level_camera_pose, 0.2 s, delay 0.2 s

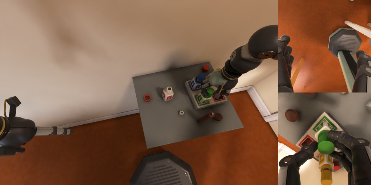R 294 566 254, -1 100 0, -88 -1 48, 28, tips 0 -21 144, 23 15 145, 0 25 147, -23 15 145. L -333 430 44, 0 100 0, 98 0 22, 126, tips 0 76 145, 23 -74 147, 0 -74 147, -23 -74 147. Base. Camera 707, -5 91 41, 100 6 0
R574641313499600500412499548028t500500500i500500500m500500500r500500500 L417607261500600500598500522126t500500500i500500500m500500500r500500500 B500500500

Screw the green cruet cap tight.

R573642313500600500432499574013t500508497m500488497
